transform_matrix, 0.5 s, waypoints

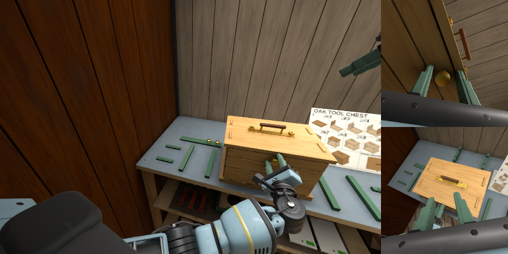R 662 -103 532, 46 51 -72, 75 -67 0, 34. L 656 -15 194, 96 26 2, 13 -54 83, 42. Base. Head 30 31. Camera 124 46 600, 74 44 -51, 51 -86 0
right matrix: 0.480 0.745 0.463 0.662 0.539 -0.667 0.515 -0.103 0.692 0.003 -0.721 0.532; gripper: 0.034
left matrix: -0.228 0.131 0.965 0.656 0.800 -0.540 0.262 -0.015 0.556 0.831 0.018 0.194; gripper: 0.042
base: 0.000 0.000 0.000
head: 0.532 0.537

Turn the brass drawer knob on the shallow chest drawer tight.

right matrix: 0.481 0.745 0.462 0.663 0.539 -0.667 0.515 -0.103 0.692 0.002 -0.722 0.531
left matrix: -0.245 0.127 0.961 0.653 0.793 -0.544 0.274 -0.006 0.558 0.829 0.033 0.195; gripper: 0.000
head: 0.530 0.538
